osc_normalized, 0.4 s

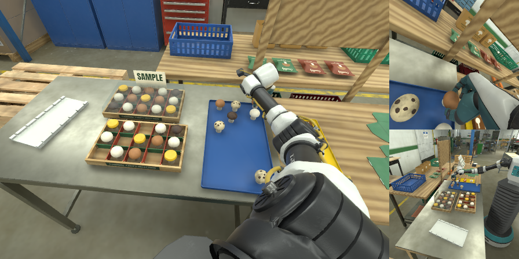R 378 -773 907, 0 -1 -100, 32 -95 0, 26, tips 15 17 124, 15 73 125, 7 44 73, -10 40 65, -21 39 59. Base. Head -43 46. Camera 62 -62 1470, 49 -47 -73, -68 -73 1

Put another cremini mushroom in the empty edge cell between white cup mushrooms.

[0.097, 0.281, 0.265, 0.001, 0.005, 0.093, 0.78, 0.000, 0.013, -0.006, 0.001, -0.010, -0.003, 0.000, 0.000, -0.016, 0.000, 0.000, -0.013, 0.003, 0.003, -0.008, 0.000, 0.000, 0.000, 0.000, 0.000]
